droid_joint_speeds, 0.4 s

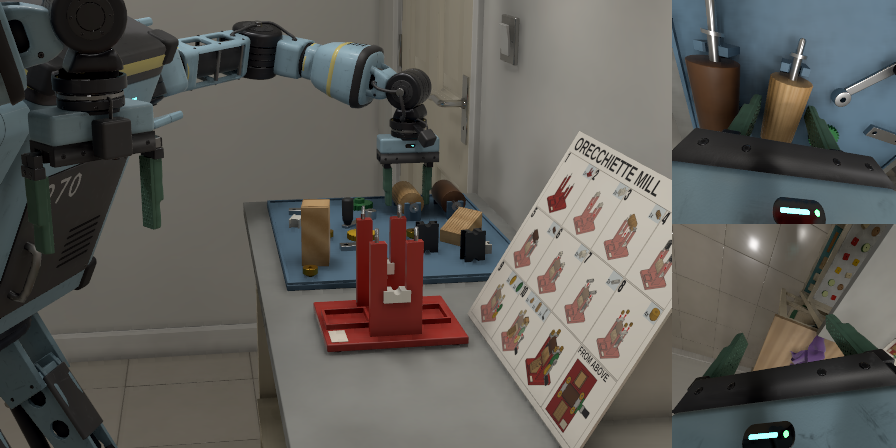R joints -10 105 58 115 -69 104 -112, 383 -401 254, 0 0 -100, 48 88 0, 110. L joints 132 79 -119 86 -86 78 -59, 451 575 39, 0 0 -100, -90 -43 0, 61. Torso joints 423. Base. Camera 907 -1251 543, -30 91 -28, 95 31 -1

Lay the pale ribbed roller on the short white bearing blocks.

[0.00, 0.00, 0.00, 0.00, 0.00, 0.00, 0.00, 0.00, 0.00, 0.00, 0.00, 0.00, 0.00, 0.00, 0.00, 0.67, 0.000, 0.000, 0.000, 0.000]
